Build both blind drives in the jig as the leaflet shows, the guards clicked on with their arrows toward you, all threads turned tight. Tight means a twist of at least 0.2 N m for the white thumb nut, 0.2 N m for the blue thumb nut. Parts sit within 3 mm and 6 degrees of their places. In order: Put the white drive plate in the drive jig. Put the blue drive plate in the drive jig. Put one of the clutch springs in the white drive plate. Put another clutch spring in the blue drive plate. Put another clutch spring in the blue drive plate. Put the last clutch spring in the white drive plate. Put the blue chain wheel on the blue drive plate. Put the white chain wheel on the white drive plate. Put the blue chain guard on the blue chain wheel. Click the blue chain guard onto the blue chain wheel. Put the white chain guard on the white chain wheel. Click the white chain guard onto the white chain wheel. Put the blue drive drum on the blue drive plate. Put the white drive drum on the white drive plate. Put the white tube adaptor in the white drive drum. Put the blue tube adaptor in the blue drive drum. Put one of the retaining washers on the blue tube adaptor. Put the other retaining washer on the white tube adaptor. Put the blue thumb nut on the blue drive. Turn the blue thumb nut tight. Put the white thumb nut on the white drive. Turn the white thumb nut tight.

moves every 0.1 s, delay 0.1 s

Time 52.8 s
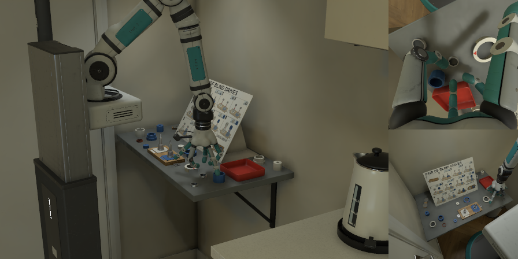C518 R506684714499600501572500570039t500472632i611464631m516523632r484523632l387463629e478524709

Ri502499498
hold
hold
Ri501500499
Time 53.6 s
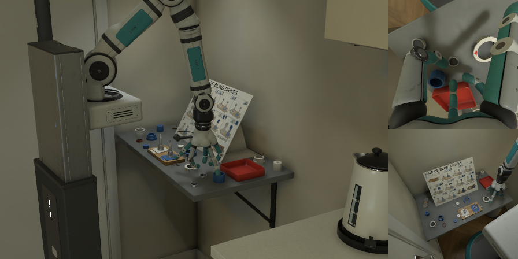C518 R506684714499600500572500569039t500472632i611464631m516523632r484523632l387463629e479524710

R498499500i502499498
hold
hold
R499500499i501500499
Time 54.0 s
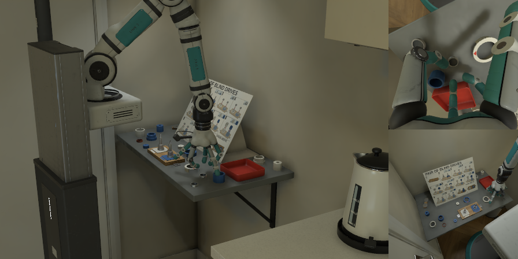C518 R506684714500600500572500569039t500472632i613463629m516523632r484523632l387463629e478524710

hold
R500500499
R500507499500499499500
R499516499
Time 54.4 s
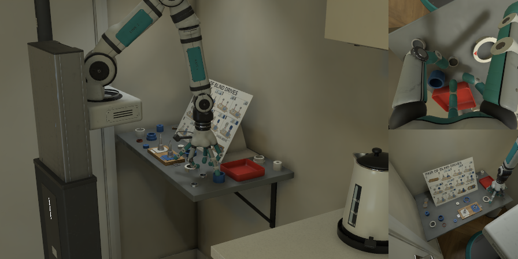C518 R506686714500600500572500570039t500472632i611464631m516523632r484523632l387463629e479525710

R499522499500499500500i502499498
R500523499
R500519499
R499511500i501500499
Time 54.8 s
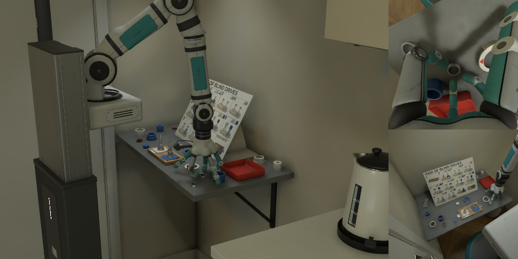C518 R506695714500600500571500571039t500472632i613463629m516523632r484523632l387463629e486532711

R499504500
hold
Rt500499501m501500501r500500501
hold
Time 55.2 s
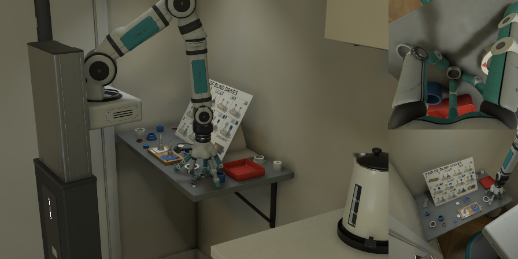C518 R506696714500600500571500570039t500473632i612464630m516522632r484522632l387463629e487533711

Rt500500501m500500501
Rt500504501m498497501r502497501
Rr503497501
Rt500504500m497496500r503496500
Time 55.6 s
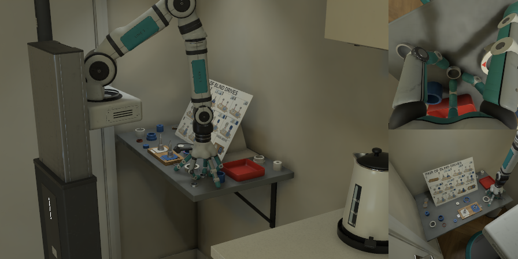C518 R506696714500600500571500570033t500476632i612464631m514520632r485520632l387463629e487533711

Rt500504500m497496500r503496500
Rt500504500m497496500r503496500
R499501499m498496501
Rt500499500m500500501r500500501
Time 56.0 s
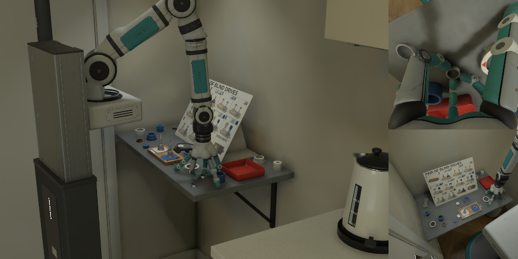C518 R506696714500600500571500570025t500479632i612464631m512517632r488517632l387463629e487533711

Rt500500499i500500499m499499499r500499499l502501502
Rt500501499i497501502r501499499l505502505
Rt500503499i496501504m499499499l506502505
R498498499i497501503l506502505
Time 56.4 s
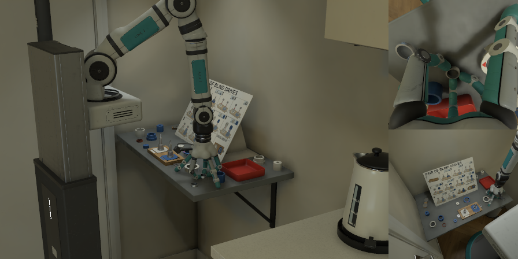C518 R506696714500600500571500570025t500479632i608465633m512517632r488517632l390464632e487533711

R499494499i497501503l506502505
R499491499r501498499l506502505
R499487500i498501502m499498499l506502505
R498478502
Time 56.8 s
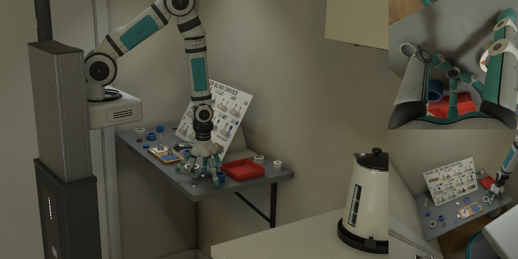C518 R506692714500600500571500570025t500479632i605466636m512517632r488517632l397467638e485530710

R495470505
R486469516i499500501l500500499
R476472529
R470478537l499500499
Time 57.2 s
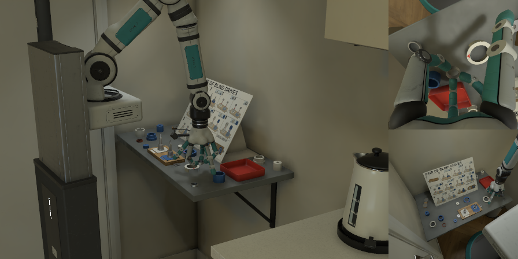C518 R499679723500600500571500570025t500479632i604466637m512517632r488517632l399467638e473520714

R468483539l503501502
R468485539
R468485540
R467486540
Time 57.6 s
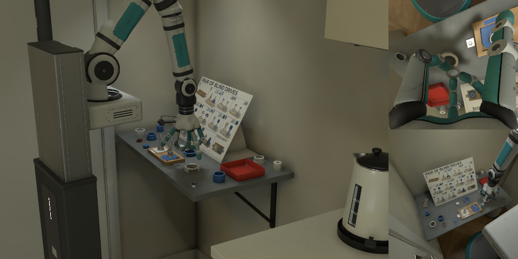C518 R487674738500600500571500570025t500479632i604466637m512517632r488517632l402468640e461513724

R468487539
R472489534
R476493528
R484498518
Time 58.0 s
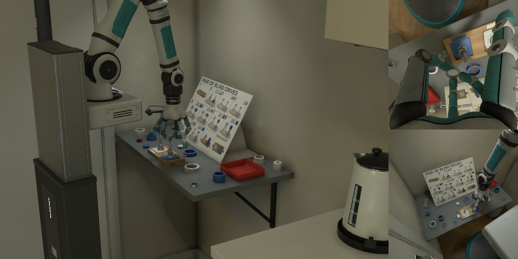C518 R475669753500600500571500570025t500479632i604466637m512517632r488517632l402468641e450510731

R492502509
R497503503
R499502501500499500500
hold
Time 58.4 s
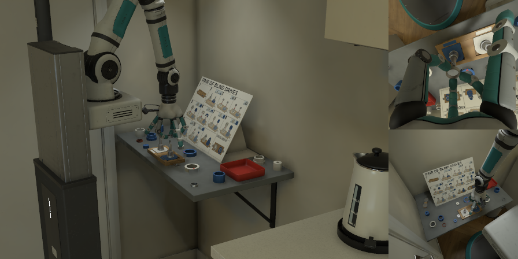C518 R473670756500600500571500571025t500479632i604466637m512517632r488517632l402468641e450511733

hold
R500499499
hold
hold
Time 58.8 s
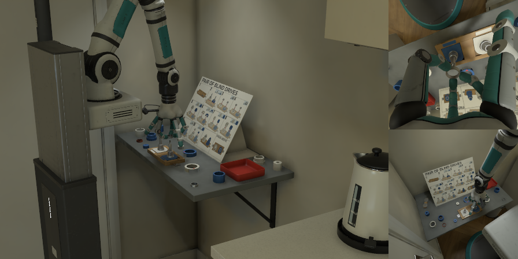C518 R473670756500600500570500571025t500479632i604466637m512517632r488517632l402468641e450511733

hold
hold
hold
hold
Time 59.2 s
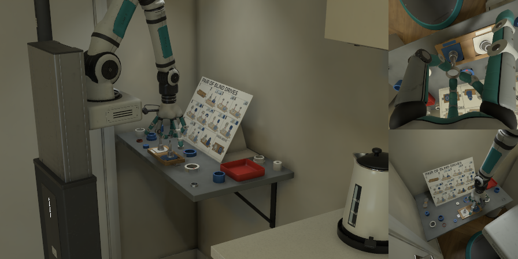C518 R473670756500600500570500571025t500479632i604466637m512517632r488517632l402468641e450511733

hold
hold
R501508498
R501518499
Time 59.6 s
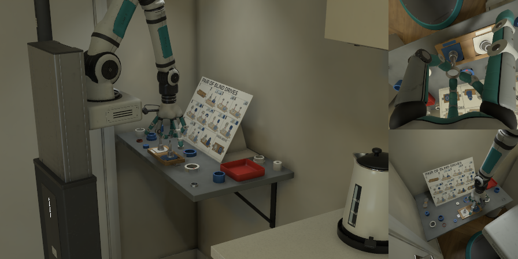C518 R473672756500600500570500571025t500479632i604466637m512517632r488517632l402468641e451512734

R501527499
R500529499
R500523498
R500514499
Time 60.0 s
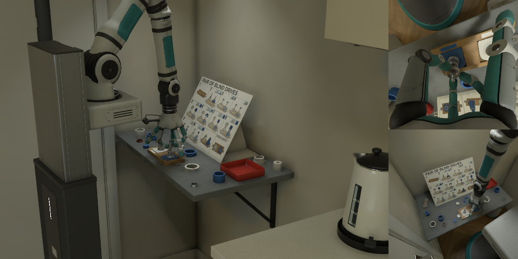C518 R474683756500600499570500571025t500479632i604466637m512517632r488517632l402468641e459520742

R499510498
R499509499
R500510499
R500510499
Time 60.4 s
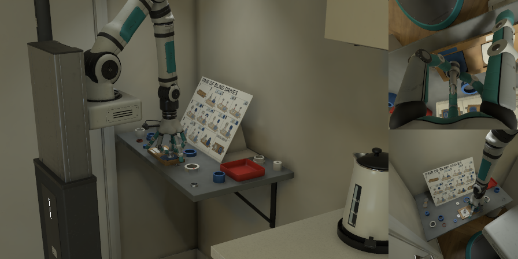C518 R473688756500600500570500571025t500479632i604466637m512517632r488517632l402468641e462524745

R500506498
hold
hold
R499500499
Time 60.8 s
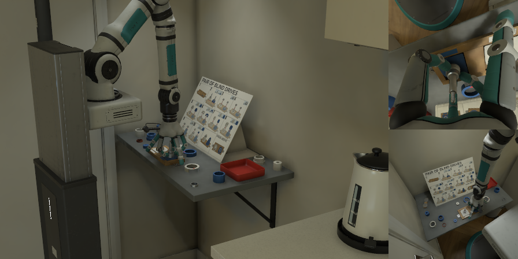C518 R473689756500600500570500571025t500479632i604466637m512517632r488517632l402468641e463526746

hold
Rt500501499m499499500r501499499
R500499499m499500500r500499500
Rt500499500m500501500r500501500
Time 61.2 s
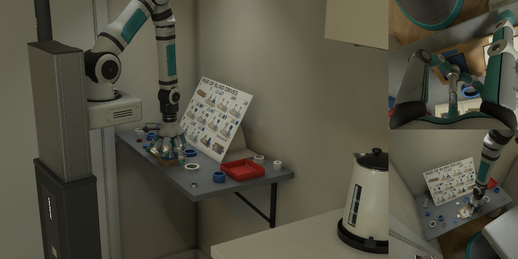C518 R473689756500600500570500571025t500479632i604466637m512517632r488517632l402468641e463526746

Rm501501500r499501500
Rt500499500
Rt500499500m501501500r499501500
Rt500497500m502503500r498503500
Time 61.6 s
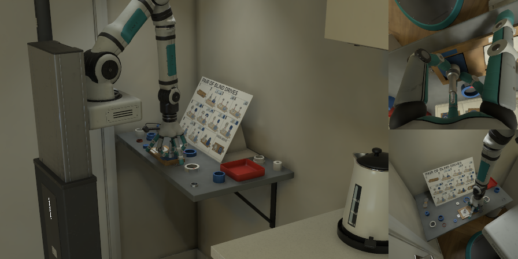C518 R473689756500600500570500571028t500478632i604466637m513518632r487518632l402468641e463526746

Rt500495500i503499498m503504500r497505500l495498497
Rt500495500i506498495m503504500l490497493
Rl489496492
Rl491497493
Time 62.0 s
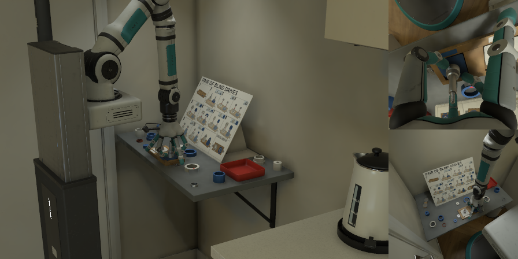C518 R473689756500600500570500571038t500472632i608465634m516522632r484522632l394466635e463526746

Ri504499496l494498495
R500498499i503499497l496499497
R500494499i503499497
R500488498
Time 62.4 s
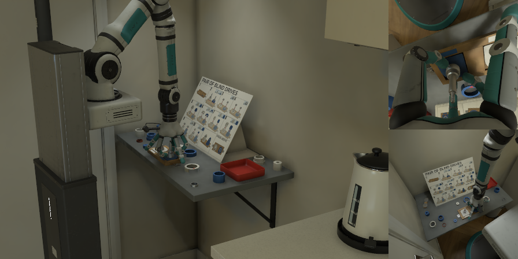C518 R473689756500600500570500571039t500472632i610465632m516522632r484522632l389464631e462525745

R500473498l498499498
R500460497i504499496
R504456488500498500500
R509462477500496500500l499500499
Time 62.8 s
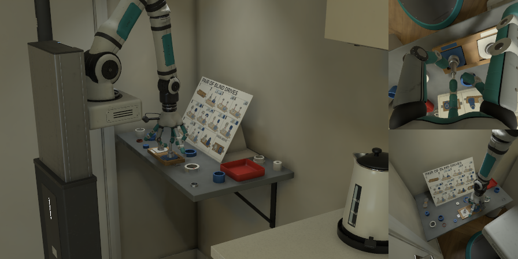C518 R474674754500600500570500572039t500472632i611464631m516522632r484522632l387463629e453513735

R515482462500493501500
R520502450500491501500
R522512445500490500500
R522513444500490499500
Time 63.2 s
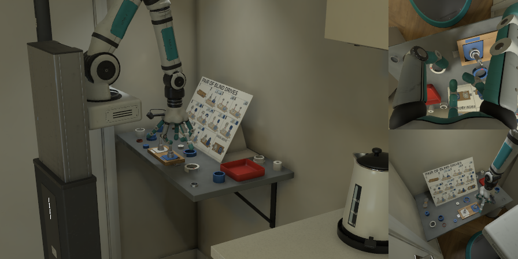C518 R482672736500600501560500580039t500472632i611465631m516522632r484522632l387463629e457511722

R521512444499490499500
R522512443499490500500
R522513443499490500500
R521513444499490499500
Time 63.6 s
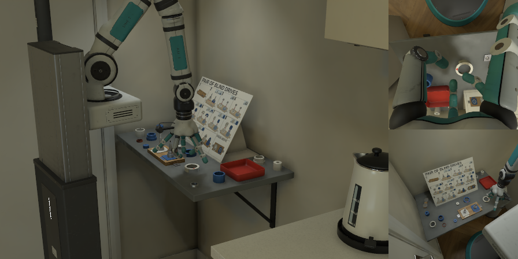C518 R491677712499600501548500588039t500472632i611465631m516522632r484522632l387463629e468515708

R520513449499490499500
R517513457499492500500
R510512472499495500500
R505510486
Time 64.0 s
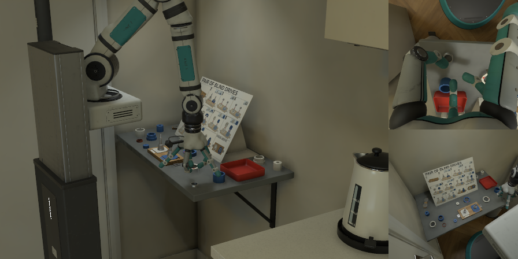C518 R498682694499600500538500593039t500472632i611465631m516522632r484522632l387463629e475520696

R502507495500499499500
R500504498
hold
hold
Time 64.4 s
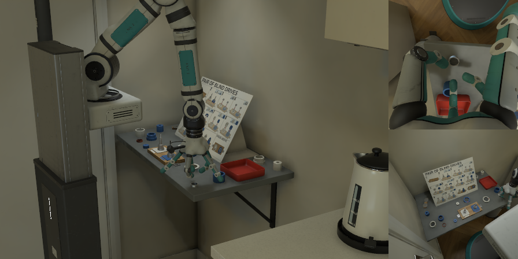C518 R498684693500600500537500593039t500472632i611465631m516522632r484522632l387463629e477522695

hold
hold
hold
hold
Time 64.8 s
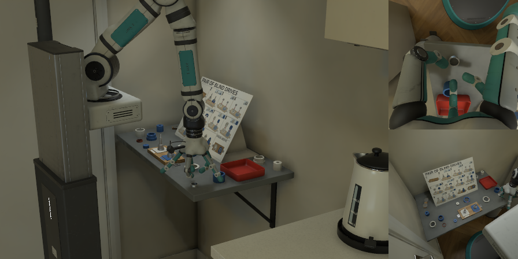C518 R498684693500600500537500593039t500472632i611465631m516522632r484522632l387463629e477522695

hold
hold
hold
hold
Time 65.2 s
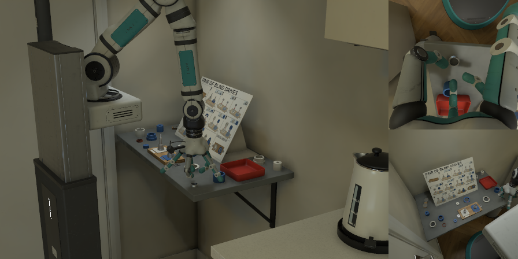C518 R498684693500600500537500593039t500472632i611465631m516522632r484522632l387463629e477522695

hold
R499508501500499500500
R498518502
R499524501500499500500
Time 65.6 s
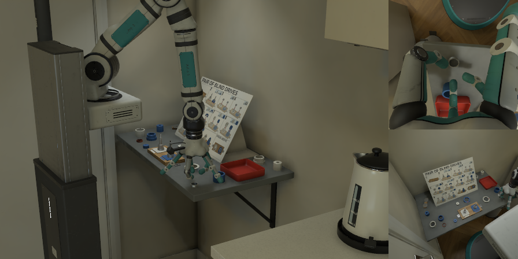C518 R498688693500600500536500593039t500472632i611465631m516522632r484522632l387463629e480525695

R500523500
R499517499
R499510500
R499504500
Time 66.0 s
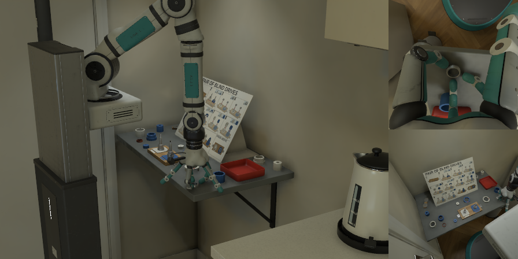C518 R498696693500600500535500593039t500472632i611465631m516522632r484522632l387463629e486532694

R499501500t500500501
Rr499501501
Rm500501501
Rt500501501i502499498m500500501r500499501
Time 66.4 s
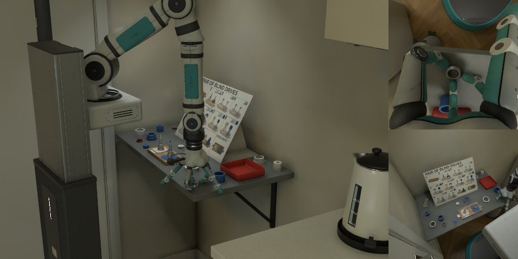C518 R498696693500600500536500593039t500472632i611465631m516522632r484522632l387463629e486532694

Rt500504501m498497501r502497501
hold
Rt500504501m497497501r502496501
Rt500504500m497496500r503496500
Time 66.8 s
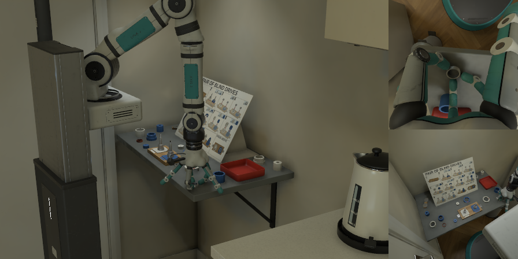C518 R498696693500600500536500593030t500477632i611464631m514519632r486519632l387463629e486532694

hold
Rt500504500m497496500r503496500
Rt500499501m500500501r501499501
Rt500500499i501500499m500499499r500499499l502500502
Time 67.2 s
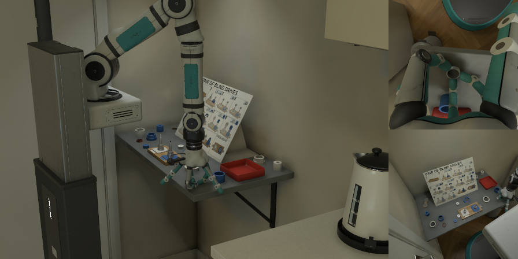C518 R498696693500600500536500593025t500479632i611464631m512517632r488516632l387463629e486532694

Rt500501499i498500502m499499499r501499499l505502505
Rt500503499i496501503m499498499l506502505
R499497499i495501504l506502505
R499493499l504501503
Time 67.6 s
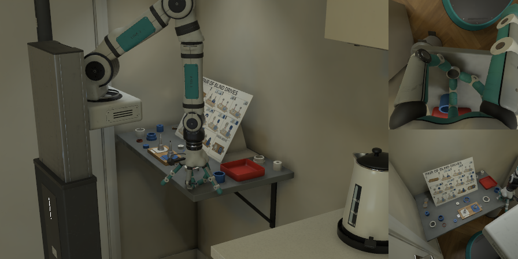C518 R498696693500600500536500593025t500479632i607465634m512517632r488517632l393465634e486532694

R499489500t500502499i494502504r501498499l506502504
R498485500
R498474501i495502504m498498499l506502504
R498464504i495502503l505502503
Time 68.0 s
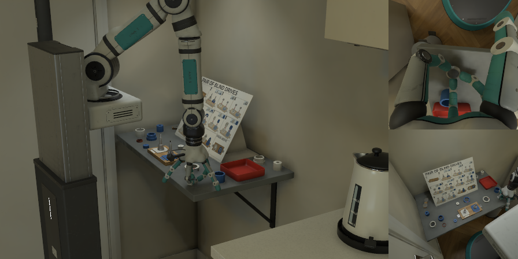C518 R498689694500600500536500593025t500480632i602467638m512517632r488517632l399467638e481526695

R491463518500499500500
R484469533500498500500
R480479544500497500500
R478488549500496500500
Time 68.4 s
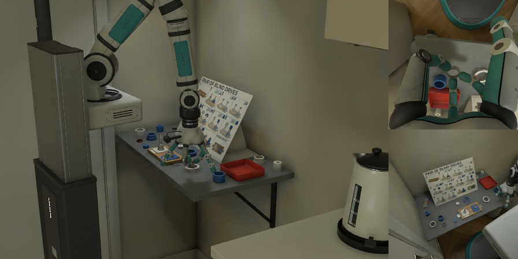C518 R493676706500600500533500594025t500480632i597468641m512517632r488516632l402468640e468514704

R477493551500496501500
R477494551500497501500
R477494550501497500500
R477494550501497500500
